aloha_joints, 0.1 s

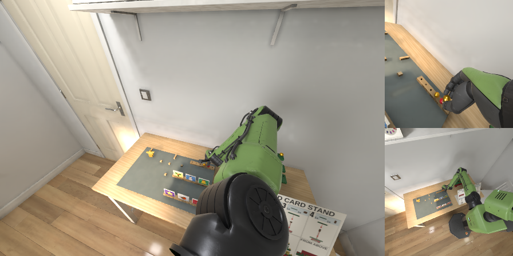R joints -64 85 100 -43 139, 260 -574 124, 5 -1 -100, 49 -87 4, 13, tips 14 33 125, 24 61 125, 7 61 126, -10 44 56. Torso joints 845. Base. Head -60 39. Camera 92 -75 832, 39 -68 -63, -87 -49 0
[-1.112, 1.490, 1.748, -0.745, 2.431, 0.14, 0.014, 0.033, 0.125, 0.024, 0.061, 0.125, 0.007, 0.061, 0.126, -0.010, 0.044, 0.056, 0.845, 0.000, 0.000, 0.000, -1.053, 0.677]

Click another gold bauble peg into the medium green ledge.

[-1.080, 1.447, 1.737, -0.733, 2.379, 0.00, 0.016, 0.047, 0.121, 0.023, 0.055, 0.123, 0.006, 0.054, 0.123, -0.010, 0.043, 0.056, 0.873, 0.000, 0.000, 0.000, -1.051, 0.677]
